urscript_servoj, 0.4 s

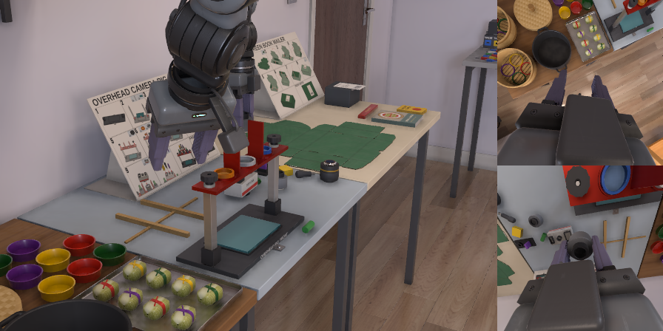R joints 79 50 -119 93 -52 -4 -31, 425 -318 1018, -5 6 -100, 30 95 4, 44. L joints 77 99 -99 116 -43 14 52, 375 422 1194, 33 -46 -83, -81 -58 0, 50. Torso joints 696. Base. Camera 146 1190 1480, 16 -92 -35, -98 -17 0
servoj([1.3764, 0.8677, -2.0777, 1.6181, -0.9152, -0.0752, -0.5330]) # right
rq_move(135) # right
servoj([1.3457, 1.7322, -1.7308, 2.0186, -0.7439, 0.2519, 0.9091]) # left
rq_move(120) # left
set_torso([0.696])
set_base([0.000, 0.000, 0.0000])

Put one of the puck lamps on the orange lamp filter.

servoj([1.5375, 0.7646, -2.0014, 1.8005, -1.1144, -0.0585, -0.5414]) # right
rq_move(151) # right
set_base([0.000, 0.000, -0.0001])
